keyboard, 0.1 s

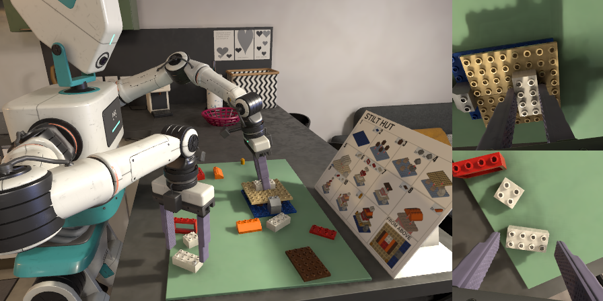R -96 462 569, 0 100 0, 87 0 -49, 80. L 112 456 872, 20 98 4, -20 0 98, 30. Base. Camera 1415, -1 37 93, 100 2 0

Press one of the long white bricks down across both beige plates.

L> x30
